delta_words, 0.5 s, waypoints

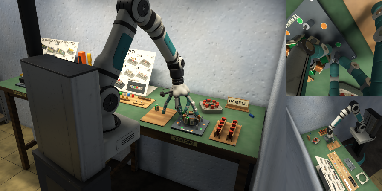R 204 585 1138, 16 98 -13, 48 3 88, 23, tips 0 -20 146, 90 -29 145, 9 15 145, -13 18 146, -89 -29 145. Base. Camera 644, 0 40 92, 100 0 0

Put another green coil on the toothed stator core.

R right 14 up 1 away 12 tipaway 0 open 2t500500500i521493485m503502501r501500500l478493486 B500500500
